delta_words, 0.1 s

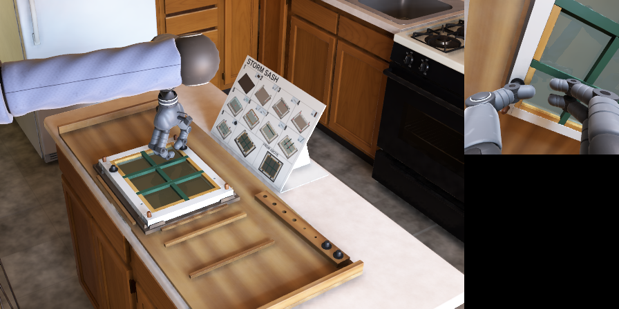R -180 1094 1703, 3 100 4, -61 5 -79, 22, tips 0 -23 158, 15 23 160, -15 22 160. Base. Camera 1150, 0 54 84, 100 -1 0

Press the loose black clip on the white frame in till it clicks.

R right 7 up 11 near 10 tipnear 2 tipleft 1 open 7t500493506i500500500m500500500 B500500500
